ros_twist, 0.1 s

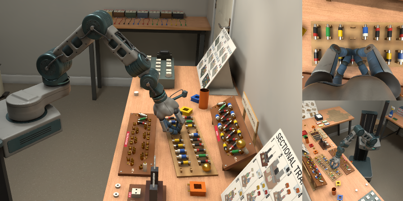R 492 -428 31, 32 -32 -89, -95 -6 -32, 7, tips 0 -9 153, 9 0 152, 0 17 156, -17 0 156. Base. Camera -587 -1161 794, 70 57 -44, 64 -77 1

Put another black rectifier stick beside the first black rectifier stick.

twist: {linear: {x: 0.000, y: 0.000, z: 0.027}, angular: {x: 0.00, y: 0.00, z: 0.00}}
gripper: {position: 0.000}
thumb: {thumb_x: 0.000, thumb_y: 0.000, thumb_z: 0.000}
index: {index_x: 0.000, index_y: 0.000, index_z: 0.000}
middle: {middle_x: 0.000, middle_y: 0.000, middle_z: 0.000}
ring: {ring_x: 0.000, ring_y: 0.000, ring_z: 0.000}
cmd_vel: {linear: {x: 0.000, y: 0.000}, angular: {z: 0.00}}
